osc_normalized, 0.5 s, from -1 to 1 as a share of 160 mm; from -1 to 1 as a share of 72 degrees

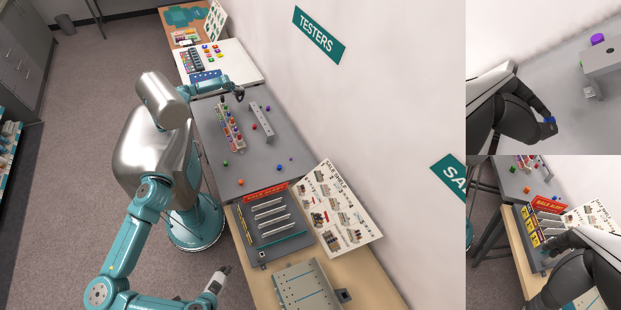R 280 -484 188, 0 0 -100, 51 86 0, 96, tips 15 -12 123, 24 105 124, 4 106 125. L 344 663 56, 7 -7 -100, -70 -72 0, 2, tips 15 -35 124, 16 -60 126, 7 -45 65. Base. Camera 355 -535 1114, -4 56 -83, 100 4 -2

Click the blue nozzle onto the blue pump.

[0.000, 0.000, 0.000, 0.000, 0.000, 0.000, -1.00, 0.000, 0.000, 0.000, 0.000, 0.000, 0.000, 0.000, 0.000, 0.000, -0.158, 0.057, -0.029, 0.210, 0.240, 0.045, 1.00, 0.001, 0.022, 0.005, -0.006, -0.027, 0.004, 0.000, -0.001, 0.016, 0.000, 0.000, 0.000]
